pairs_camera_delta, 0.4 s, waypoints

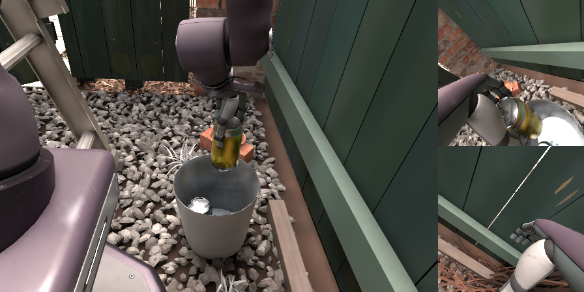R 169 283 47, -8 80 60, 100 3 9, 114, tips 15 -24 137, 21 109 141, 4 109 141, -13 110 136, -28 111 118. L 20 -27 653, -8 80 60, -42 52 -74, 60, tips 15 -4 140, 21 -79 141, 4 -78 141, -12 -72 136, -27 -74 121. Camera 698, 8 -80 -60

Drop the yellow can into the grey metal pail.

R: position x=+0 y=+0 z=+0 rotation rx=+0.0 ry=+0.1 rz=+0.1 | L: position x=-1 y=+10 z=-13 rotation rx=-0.3 ry=-0.1 rz=+0.1 grip=-15 thumb thumb_x=-1 thumb_y=-4 thumb_z=+0 index index_x=+0 index_y=+5 index_z=-1 middle middle_x=+0 middle_y=+3 middle_z=-1 ring ring_x=+0 ring_y=+0 ring_z=+0 little little_x=+0 little_y=+0 little_z=+0
